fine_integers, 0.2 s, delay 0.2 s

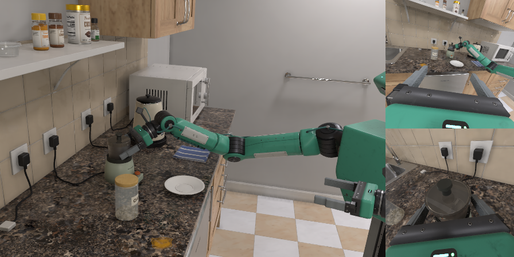R 821 -622 119, 88 -11 -47, -12 -99 1, 104. L 524 59 202, 43 -90 -7, -90 -43 1, 110. Camera 1306 570 649, -53 -78 -32, -83 55 5
82099,-62206,11870,26280,-1546,15866,10445,52431,5885,20165,15961,-10004,14795,11000

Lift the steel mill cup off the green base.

82113,-62267,11908,26313,-1565,15854,6923,52437,5875,20157,15948,-10000,14803,11000
